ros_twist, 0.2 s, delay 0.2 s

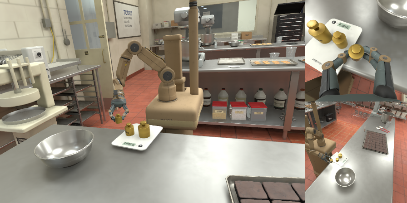R 344 -179 79, 76 29 -58, 36 -93 1, 26, tips 0 -20 121, 10 20 123, -10 20 123. Camera 1150 284 464, -89 -31 -33, -30 95 -8

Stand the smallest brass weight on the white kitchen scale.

twist: {linear: {x: -0.042, y: 0.184, z: -0.004}, angular: {x: 0.01, y: 0.01, z: 0.53}}
gripper: {position: 0.011}
thumb: {thumb_x: 0.000, thumb_y: 0.000, thumb_z: 0.000}
index: {index_x: 0.000, index_y: 0.000, index_z: 0.000}
middle: {middle_x: 0.000, middle_y: 0.000, middle_z: 0.000}
